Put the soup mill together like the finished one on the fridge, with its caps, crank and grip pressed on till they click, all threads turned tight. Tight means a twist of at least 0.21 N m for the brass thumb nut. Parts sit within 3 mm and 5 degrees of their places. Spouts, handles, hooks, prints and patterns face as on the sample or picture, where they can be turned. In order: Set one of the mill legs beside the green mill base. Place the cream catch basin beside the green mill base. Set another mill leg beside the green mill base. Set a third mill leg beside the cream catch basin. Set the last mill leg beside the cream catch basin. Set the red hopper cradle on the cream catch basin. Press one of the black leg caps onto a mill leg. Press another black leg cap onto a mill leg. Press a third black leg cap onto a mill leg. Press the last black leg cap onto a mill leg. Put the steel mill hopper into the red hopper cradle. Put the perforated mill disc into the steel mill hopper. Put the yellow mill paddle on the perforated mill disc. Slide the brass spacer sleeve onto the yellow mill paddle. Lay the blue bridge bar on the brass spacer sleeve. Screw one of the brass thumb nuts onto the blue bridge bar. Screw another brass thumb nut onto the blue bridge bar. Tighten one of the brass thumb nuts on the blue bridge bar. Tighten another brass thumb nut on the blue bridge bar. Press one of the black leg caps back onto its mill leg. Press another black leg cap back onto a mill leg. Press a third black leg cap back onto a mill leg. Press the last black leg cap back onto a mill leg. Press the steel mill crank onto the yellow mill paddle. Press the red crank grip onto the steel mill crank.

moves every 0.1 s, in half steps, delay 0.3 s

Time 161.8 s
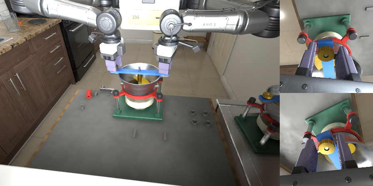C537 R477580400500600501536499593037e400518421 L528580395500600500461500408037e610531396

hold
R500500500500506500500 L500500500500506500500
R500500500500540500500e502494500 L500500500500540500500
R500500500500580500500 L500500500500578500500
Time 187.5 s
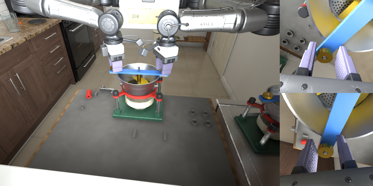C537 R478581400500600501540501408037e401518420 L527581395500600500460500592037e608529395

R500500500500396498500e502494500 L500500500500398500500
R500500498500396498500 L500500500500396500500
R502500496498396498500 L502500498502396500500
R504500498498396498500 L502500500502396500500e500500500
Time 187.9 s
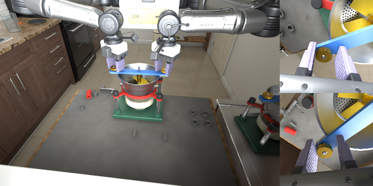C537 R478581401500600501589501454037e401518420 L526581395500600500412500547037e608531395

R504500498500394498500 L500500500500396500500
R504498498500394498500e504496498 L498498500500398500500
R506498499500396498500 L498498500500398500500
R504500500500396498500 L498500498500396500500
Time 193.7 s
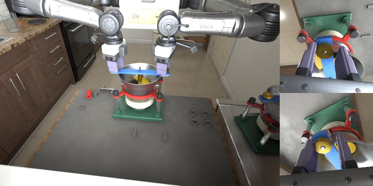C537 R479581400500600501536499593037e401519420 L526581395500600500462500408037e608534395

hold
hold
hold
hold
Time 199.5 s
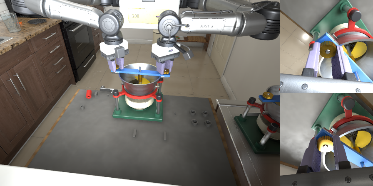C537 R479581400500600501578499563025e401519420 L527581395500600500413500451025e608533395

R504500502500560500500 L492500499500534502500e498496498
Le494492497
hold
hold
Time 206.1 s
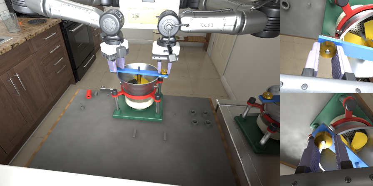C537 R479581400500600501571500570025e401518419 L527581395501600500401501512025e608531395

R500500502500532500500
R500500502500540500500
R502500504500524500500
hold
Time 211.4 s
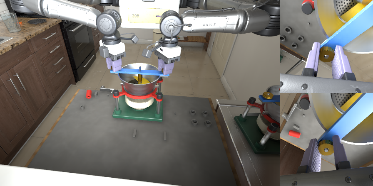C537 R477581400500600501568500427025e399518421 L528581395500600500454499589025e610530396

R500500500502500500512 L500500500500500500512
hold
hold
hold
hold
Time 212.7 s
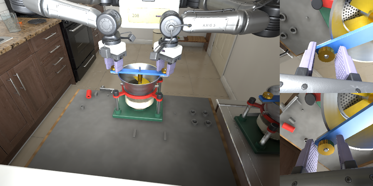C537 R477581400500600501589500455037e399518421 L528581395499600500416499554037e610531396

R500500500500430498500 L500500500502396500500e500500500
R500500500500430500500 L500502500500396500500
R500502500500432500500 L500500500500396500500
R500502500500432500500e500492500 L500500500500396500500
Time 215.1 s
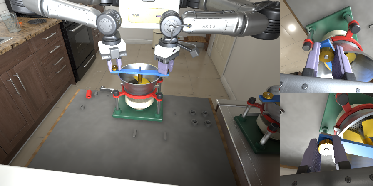C537 R477581400500600501599499517025e399519421 L528581395500600500422500438025e610533396

R500500500502536502500 L500500500500538500500
R500500500500510502500
hold
hold
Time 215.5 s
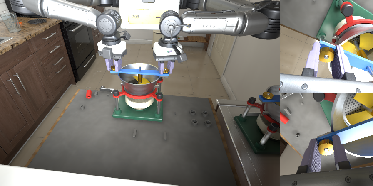C537 R477581400501600501593500464025e399519421 L528581395500600500401500487025e610532396

R500500500500542502500 L500500500500542502500e500488500
R500500500500578502500 L500500500500578502500
R500500500500558502500 L500500500500558500500
hold
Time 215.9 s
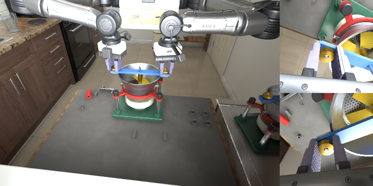C537 R477581400501600501587500451025e399519421 L528581395500600500400500500025e610531396

hold
hold
R500500500502542502500 L500500502500526502500
R500500500502578502500e504496498 L500500502500546502500
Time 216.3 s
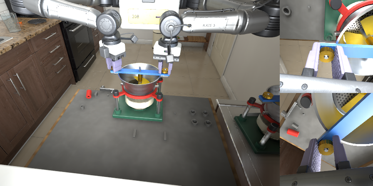C537 R477581400501600500572500431025e399519421 L528581394500600500403500524025e610531396

R500500500500558502500 L500500502500534500500
R500500498500522502500
L500500502500506500500
hold
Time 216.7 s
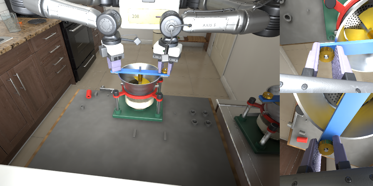C537 R477581400500600501544501410025e399519421 L528581394500600500409500542025e610530396

hold
R498500496500500500500 L498500504500502500500
R496500496500498500500 L498500504500500500500
R498500496 L498500504
R498500496500500500515 L498500502500502500515
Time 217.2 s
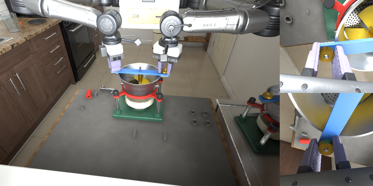C537 R477581400500600501543501409025e399519421 L528581394500600500410500543025e610530396

hold
hold
L500500502
hold
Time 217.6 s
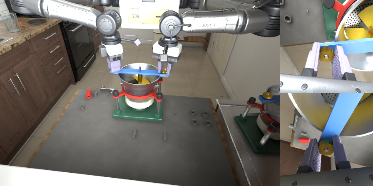C537 R477581400500600501544501410025e399519421 L528581395500600500409500542027e610530396

hold
hold
hold
R500486502 L500486500
R500472502500498500540 L500470500502498500540
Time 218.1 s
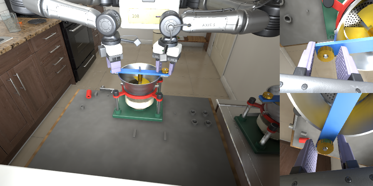C537 R476581400500600501543501410040e399519421 L528581395500600500410500543040e610530396

R498462500496488500540 L502460502506488501540
R496462500490478501540 L506460503513476505540
R492468505488470501540 L517468506515470506540
R489472509486466502540 L527478509517468504540
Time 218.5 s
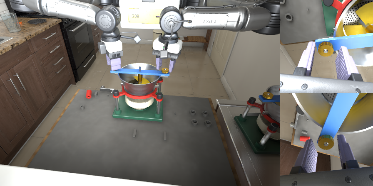C537 R476576400500600500547500412040e399516422 L528576395499600502408498539040e610528396

R482480516486466502539 L536492512519468504540
R476486519486468502500 L544504515519468506500
R472492523486468502500 L548508517519466506500
R473496527486466502500e460494539 L552510514517466504500
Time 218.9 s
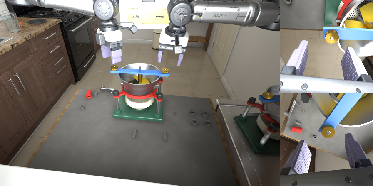C537 R474570402500599489567492426073e395512425 L534571397493599514402491516071e618527399

R471500527486466502500 L550512513517468504500
R472502523486468502500 L548514515519468506500
R475504509486468502500 L544518513519468506500
R475508495486466502500 L539520510517468504500
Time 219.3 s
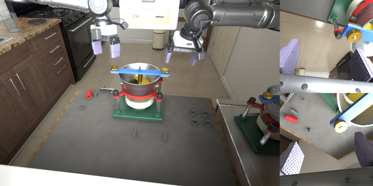C537 R467569407503598479583486447094e387512434 L544573400484596524402487489093e631531408

R476512487488466501500 L531526509517468504500
R478514484488468501500 L525530507517468506500e532508537
R478520486486468502500 L519536506519466506500
R479524490484466502500 L513542505519466504500
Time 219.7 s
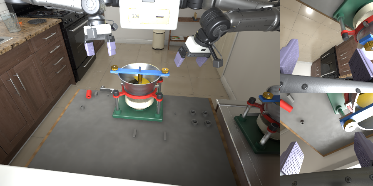C537 R462570407509595470594482471094e379515442 L553577403474591531408486463093e641534418

R479528492486466502500 L504548504517468504500
R481530496486466502500 L498550502517468506500
R484534500486466502500e480518536 L492548499517468506500
R487538506486468502500e482514534 L482544498517468504500
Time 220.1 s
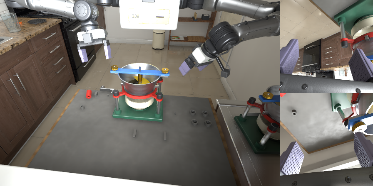C537 R457575405516592464598482498094e374520450 L556586404461585535421489439093e646537424

R489540507486468500500e484518534 L472538497517468504500
R493542513486466500500e485524532 L467530496515470506500
R498544518486466502500 L473522497513476505500
R502542522486468502500 L482512498508486501500
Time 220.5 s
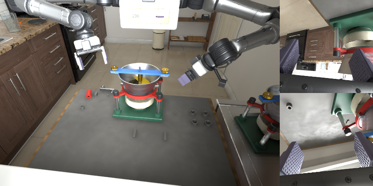C537 R454583406526588459595484525094e370524458 L552596403449579535439496421093e646542425

R506538521486468502500 L490504499504494502500
R512536521486466502500
R520530520486466502500
R526522517486468500500
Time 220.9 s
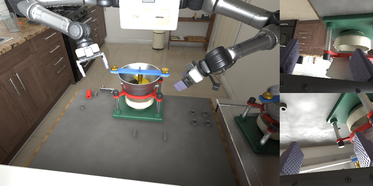C537 R455593410536584458586489550094e368529463 L547599403443575534449500414093e644546424

R530516515486468500500
R532512513488470501500
R527506509492478501500
R519502504494486501500
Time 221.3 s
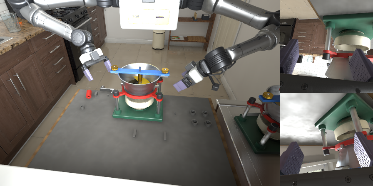C537 R460598414546579459570496571094e369532462 L548599403443575534449500414093e644546424

hold
R502500502500498500500
hold
R500500500
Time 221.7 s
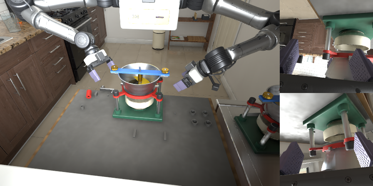C537 R464599415550578461561500579094e370533459 L548599403443575534449500414093e644546424

R500500500500500500460 L500500498498500498460
R508496501502500504460 L493492489498502498460
R518492502507500509460 L485480477498504496460
R534486498512500517460e534478428 L475464457493510493460e467480457
R548480499517498522460 L465450440491514489460
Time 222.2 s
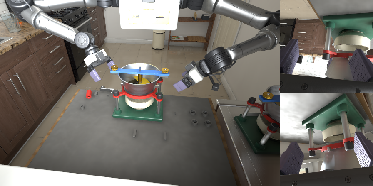C537 R464599416550578462561500579094e370533458 L547599403444576533449500414093e644546424

R555476502519498524468 L458442430491514489467
R553474510519498524500 L456442428491514489500
R540478514514498519500 L456440430489516487500
R523486509510498513500 L456446430489516487500e427460444
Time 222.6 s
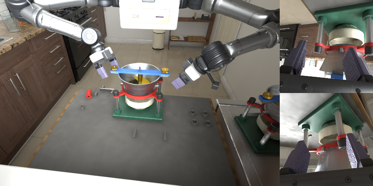C537 R473595416539587471560500580059e381527439 L541590392451581533442499418059e634541412

R511494505 L461474436489518487500
L468510447486520485500
R500500502 L472550481486518485500
L475574513489516487500
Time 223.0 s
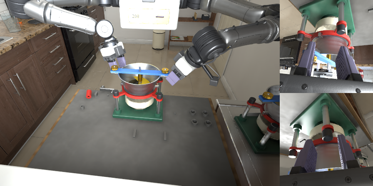C537 R480591418527594480560500580040e390523428 L532578377463587532433498426040e618534400

L479562525491512491500
L480532522493508495500
L489512511
hold
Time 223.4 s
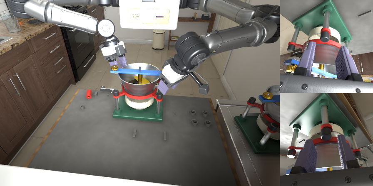C537 R481591418528594480559500580040e390523429 L526589374476593528423500436040e609538396

hold
hold
R502508498 L498506504
R504518496 L497516508
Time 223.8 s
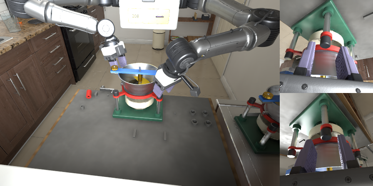C537 R481591418528594480559500580040e390523429 L524592376478594527422500438040e608538396

R508528495 L495526511e494508499
R508532495 L493528511e494506499
R508526495 L493524509
R506518495 L495518507
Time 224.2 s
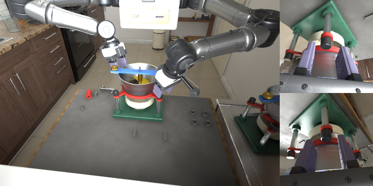C537 R481594417528594480559500580040e391525427 L523594377478594527422500438040e608540396

hold
R500502500 L500502500
R500500500500500500460 L500500498500498500460
hold
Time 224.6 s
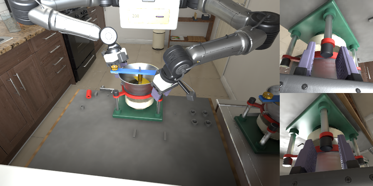C537 R483599416528594480559500580040e393528426 L522599379478594527422500438040e607541396

L500500500
hold
hold
hold
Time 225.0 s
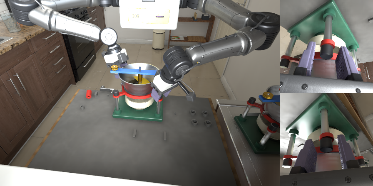C537 R483599416528594480559500580033e393528426 L522599379478594527422500437032e607541396

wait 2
R500506500 L500506500
R500512500 L500512502
R500518500 L500518504
R500524502502502502500 L500524504502500498500
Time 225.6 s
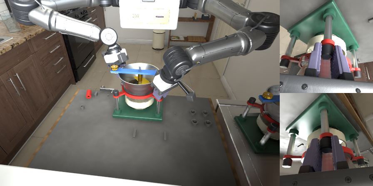C537 R483599416528594480559500580021e393529426 L522599379478594527422500437020e607541396

L501524506
R500522502
R498516502 L503516508
R498510502 L503508506
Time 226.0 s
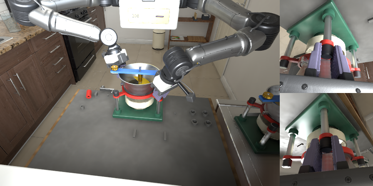C537 R483599416528594479560500580021e393529426 L522599378478594527422500437020e607542396

R498502502 L502502504
R498496502 L502496502
R498494502 L502494502
hold
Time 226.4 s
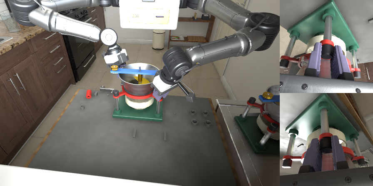C537 R483599416528594480560500580021e393529426 L522599379478594527422500437020e607542396

hold
hold
hold
R500500500 L500498500
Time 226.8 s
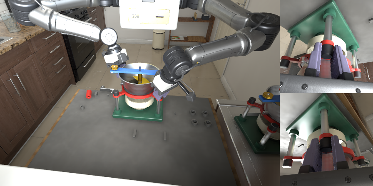C537 R483599416527594480560500580021e393529426 L522599379478594527422500437020e607542396

R500502500500500500513 L500500500502500500514
hold
hold
hold
hold
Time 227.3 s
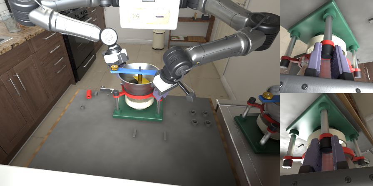C537 R483599416527594480560500580021e393529426 L522599379478594527422500437020e607542396

L500502500
hold
R500502500
hold
hold
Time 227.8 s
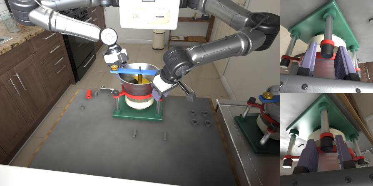C537 R483599416527594480560500580034e393529426 L522599379478594527422500437034e607542396

hold
R496486498 L504486496
R489474495500500500506 L509472489500500500506
R475478495506510501500e481472514 L520460478500490500500
R463484496512522503500 L529452469500476500500
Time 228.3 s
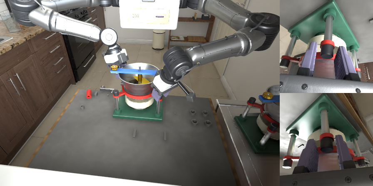C537 R483599416527594480560500580034e392528426 L522599379478594528422501437034e607541396

R458480499514528502500 L527440471500468500500
R460468498516532502500 L516432484500464500500
R470444497516532502500 L509434505500464500500e531458511
R483426496516532502500 L509444525500464500500e534464514
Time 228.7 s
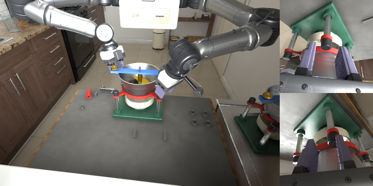C537 R476594415524595483568496573040e387523431 L527589374475594524430500428040e612536397

R492420501517532504500 L514464551500464498500e538478520
R497424508517532504500e501444508 L516482571500462500500e546486529
R498446514516532502500 L517494581500462500500e546494529
R497466510516532502500 L519496582500464500500e544490529
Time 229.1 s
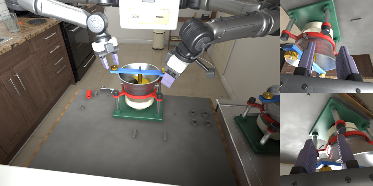C537 R471581415519598489584489553040e384513436 L529576376470594516453500412040e620528401

R496488484519532504500 L519498582502464500500
R501500452516532502500 L521496582502462500500
R502506429516532502500 L521496580500462500500
R503506419516532502500 L519498576500464500500
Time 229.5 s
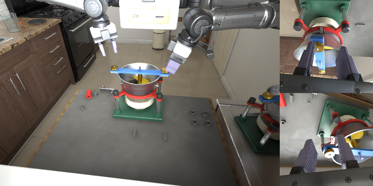C537 R470570417515599497595486529040e386507436 L533574394467594507479500402040e630527407

R503506417516532502500e532500466 L509504545502464500500
R501506417514532502500 L499516510502462500500
R501504415515532504500 L495542494502462500500
R503506419517534504500 L494566497500464500500
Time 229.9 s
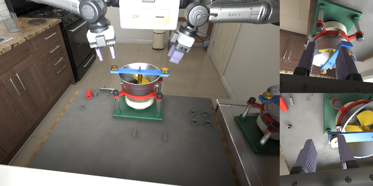C537 R470571401514599507599485503040e392508429 L537574411466594497507499400040e635527411

R504518431516532502500 L488572501500464500500
R502530443514532502500 L481564506500462500500
R500550466514532502500e526524477 L469540510500464500500
R505564489514532502500 L463518510500466500500
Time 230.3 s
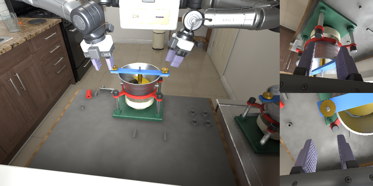C537 R471573383515598516597489477040e400511421 L536584410468594488535500406040e631536409

R517566508514532502500 L469504508500474500500e452512471
R528556519514530502500 L481500506500484500500e468504481
R530538519510522501500 L494500503500492500500
R522522516506514501500 L498500502
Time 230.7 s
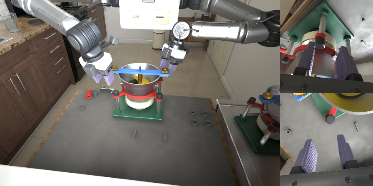C537 R472584377518596523588495453040e405517417 L529592412472594480558500419040e621543403

R511508509
hold
hold
hold
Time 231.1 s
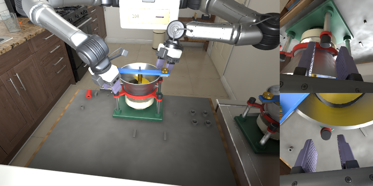C537 R477592381520594527580500440040e407520415 L528592413473594479563500422040e619544402

R500508504 L498508498
R503516506502500498500 L496518498
R505526508 L494526497
R507530507 L491528495
